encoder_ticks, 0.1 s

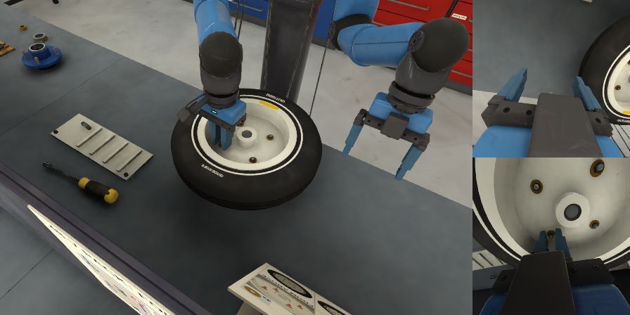R joints -39 27 72 0 -100 -137, 483 111 115, 0 0 -100, 6 100 0, 18. L joints 36 3 118 9 -109 -32, 415 421 184, 25 0 -97, 0 -100 0, 94. Torso joints 822. Base. Camera 881 382 638, -55 -32 -77, -53 85 3
1604,2358,2872,2047,914,486,18,2459,2083,3394,2148,802,1682,94,822,0,0,2048

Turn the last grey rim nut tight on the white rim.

1604,2358,2870,2047,915,459,0,2459,2083,3394,2148,802,1682,94,822,0,0,2048
